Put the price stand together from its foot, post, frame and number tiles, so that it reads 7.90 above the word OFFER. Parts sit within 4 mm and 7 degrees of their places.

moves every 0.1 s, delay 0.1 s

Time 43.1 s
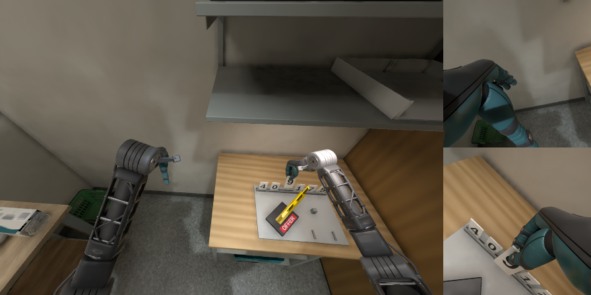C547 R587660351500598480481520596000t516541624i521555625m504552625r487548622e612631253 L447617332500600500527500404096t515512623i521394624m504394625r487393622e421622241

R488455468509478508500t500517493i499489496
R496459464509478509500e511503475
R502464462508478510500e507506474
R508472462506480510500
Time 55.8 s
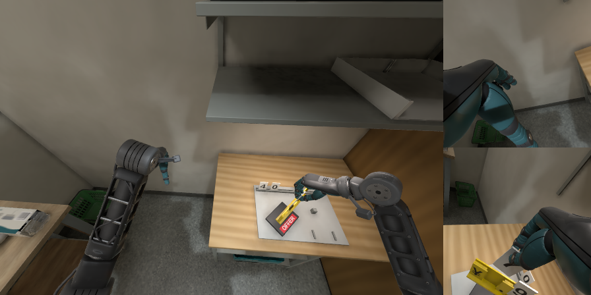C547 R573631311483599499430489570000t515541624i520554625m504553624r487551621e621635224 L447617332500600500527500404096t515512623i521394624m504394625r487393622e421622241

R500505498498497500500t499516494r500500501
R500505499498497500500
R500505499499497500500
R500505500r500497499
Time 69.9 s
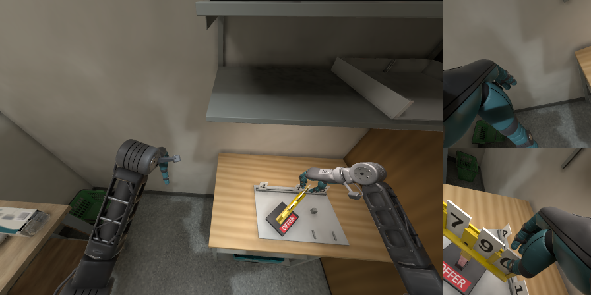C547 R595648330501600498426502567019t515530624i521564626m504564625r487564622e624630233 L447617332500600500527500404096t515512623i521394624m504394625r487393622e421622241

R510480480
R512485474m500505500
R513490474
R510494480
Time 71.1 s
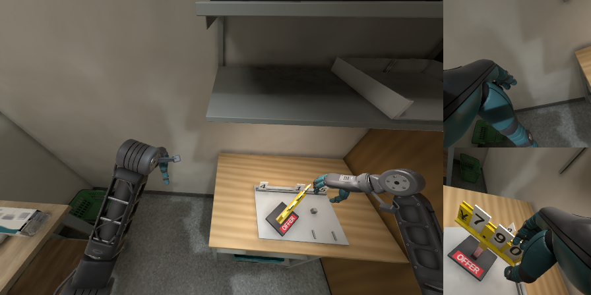C547 R602639316501600498426502567040t515519624i521574626m504574626r487575622e626630223 L447617332500600500527500404096t515512623i521394624m504394625r487393622e421622241

hold
hold
hold
hold
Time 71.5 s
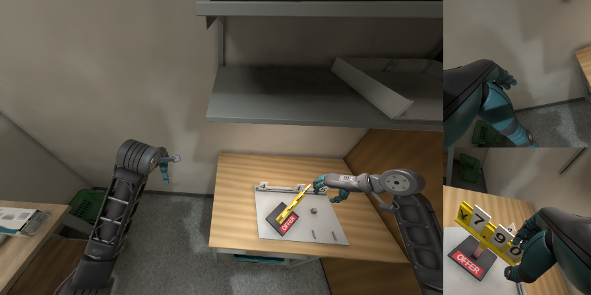C547 R602639316501600498426502567040t515519624i521574626m504574626r487575622e626630223 L447617332500600500527500404096t515512623i521394624m504394625r487393622e421622241

done
